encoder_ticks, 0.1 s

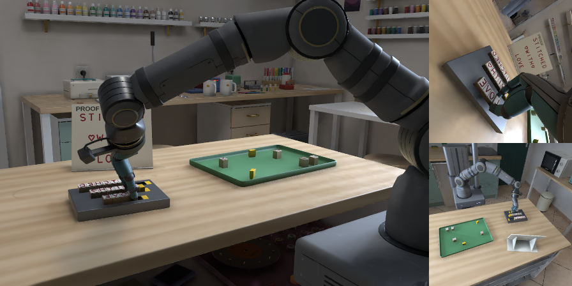R joints -50 44 7 74 -49 66 80, 445 354 35, -4 -26 -96, 99 -13 -1, 8, tips 13 25 104, 14 53 105, 5 37 53. Torso joints 447. Base. Camera -278 638 307, 82 -53 -22, -54 -84 1
1481,2545,2131,2889,1490,2800,2953,8,13,25,104,14,53,105,5,37,53,447,0,0,2048

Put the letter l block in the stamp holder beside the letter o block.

1481,2547,2131,2890,1490,2798,2954,9,13,23,104,14,54,105,5,37,54,447,0,0,2048
